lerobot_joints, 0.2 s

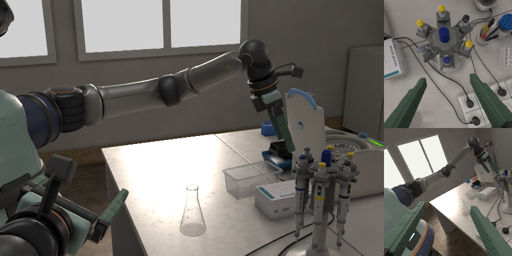R joints 49 35 -20 99 -46 84 -23, 383 -87 466, -30 95 -7, 87 24 -43, 80. L joints 86 65 -61 84 -111 100 43, 518 475 362, 32 19 -93, 51 -86 0, 77. Torso joints 386. Camera 760 -537 733, -42 85 -31, 90 43 -1
{"right_j1.pos": 48.7, "right_j2.pos": 35.5, "right_j3.pos": -20.0, "right_j4.pos": 98.7, "right_j5.pos": -46.2, "right_j6.pos": 84.1, "right_j7.pos": -22.8, "right_grip.pos": 100, "left_j1.pos": 86.1, "left_j2.pos": 64.7, "left_j3.pos": -60.5, "left_j4.pos": 83.8, "left_j5.pos": -111.2, "left_j6.pos": 100.0, "left_j7.pos": 43.2, "left_grip.pos": 96, "t1.pos": 385.8}

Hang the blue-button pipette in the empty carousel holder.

{"right_j1.pos": 48.7, "right_j2.pos": 35.4, "right_j3.pos": -20.0, "right_j4.pos": 98.6, "right_j5.pos": -46.2, "right_j6.pos": 84.1, "right_j7.pos": -22.8, "right_grip.pos": 100, "left_j1.pos": 88.3, "left_j2.pos": 66.2, "left_j3.pos": -59.0, "left_j4.pos": 89.0, "left_j5.pos": -109.0, "left_j6.pos": 105.4, "left_j7.pos": 46.1, "left_grip.pos": 100, "t1.pos": 385.8}
